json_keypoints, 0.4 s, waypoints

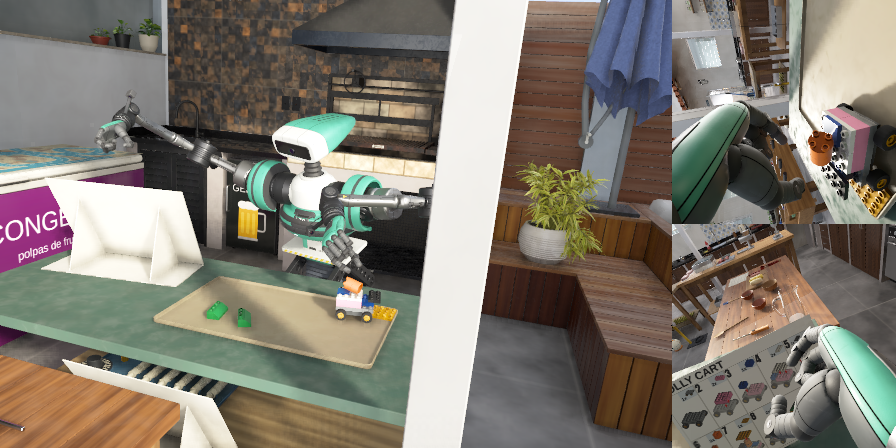R 580 -421 339, 20 80 -57, 97 -25 -1, 22, tips 16 21 106, 17 73 107, 6 44 74, -10 40 66, -22 39 59. L 514 417 133, -2 78 -62, -100 -3 0, 28, tips 15 -17 124, 15 -76 125, 6 -43 74, -10 -40 66, -21 -39 60. Base. Camera 1620 1019 568, -83 -49 -25, -53 85 7
{"right": {"points": [556.3, -517.0, 407.7, 559.7, -416.1, 339.5, 600.7, -426.6, 339.0], "thumb": [16.4, 21.1, 106.3], "index": [16.7, 73.2, 107.2], "middle": [6.4, 43.5, 74.2], "ring": [-9.9, 40.4, 65.9], "little": [-21.7, 39.1, 59.5]}, "left": {"points": [516.3, 323.5, 208.0, 489.8, 416.7, 133.2, 537.8, 418.1, 133.3], "thumb": [15.1, -16.8, 124.2], "index": [15.3, -76.4, 125.4], "middle": [6.2, -43.4, 74.2], "ring": [-9.8, -40.2, 66.0], "little": [-21.2, -39.1, 59.6]}, "base": [0.0, 0.0, 0.000]}

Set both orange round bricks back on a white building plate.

{"right": {"points": [556.5, -516.7, 407.4, 559.6, -415.7, 339.2, 601.0, -426.3, 338.7], "thumb": [16.4, 20.9, 106.3], "middle": [6.4, 43.5, 74.3], "ring": [-9.9, 40.4, 66.0], "little": [-21.5, 39.1, 58.9]}, "left": {"points": [528.1, 323.1, 198.8, 495.1, 418.2, 129.0, 543.8, 422.6, 129.1], "thumb": [15.2, -17.0, 124.4], "index": [15.3, -77.0, 125.4], "middle": [6.2, -43.4, 74.1], "ring": [-9.6, -40.2, 66.2], "little": [-21.0, -39.2, 59.5]}, "base": [-0.1, 0.0, 0.000]}
